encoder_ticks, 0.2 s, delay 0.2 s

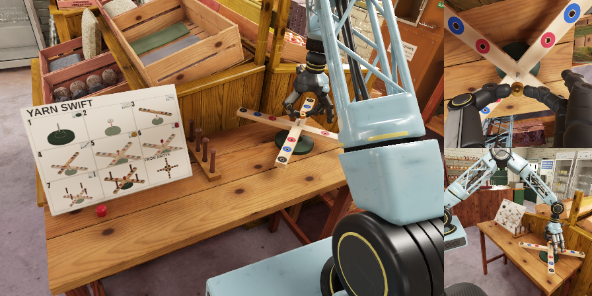R joints 6 45 -30 95 28 49 51, 694 -323 131, 0 0 -100, -16 -99 0, 20, tips 0 -25 158, 30 94 176, 0 19 160, -30 95 176. Torso joints 515. Base. Camera -56 326 705, 72 -33 -62, -37 -93 6
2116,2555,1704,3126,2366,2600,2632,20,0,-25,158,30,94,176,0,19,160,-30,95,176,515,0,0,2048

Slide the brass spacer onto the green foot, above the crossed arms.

2136,2572,1722,3103,2382,2610,2622,6,0,-20,155,30,94,176,0,11,156,-30,95,176,515,0,0,2048
